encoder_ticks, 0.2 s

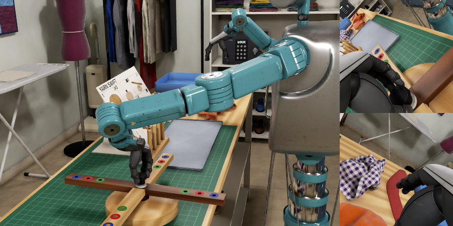R joints 57 50 -22 116 47 -107 42, 505 -335 276, 0 0 -100, 98 -20 0, 96, tips 15 -12 123, 21 106 124, 4 106 125. L joints 73 70 -73 34 119 -102 -123, 370 601 110, -3 2 -100, -6 100 2, 29, tips 16 -26 124, 24 -70 125, 7 -70 124. Torso joints 320. Base. Camera -201 1489 624, 45 -84 -30, -89 -46 -3
2699,2619,1800,3367,2588,832,2530,96,15,-12,123,21,106,124,4,106,125,2876,2843,1217,2433,3403,891,649,29,16,-26,124,24,-70,125,7,-70,124,320,0,0,2048

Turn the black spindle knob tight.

2698,2618,1800,3367,2588,832,2530,96,15,-12,123,21,106,124,4,106,125,2879,2851,1198,2442,3424,906,664,15,16,-27,123,24,-69,125,7,-69,124,320,0,0,2048
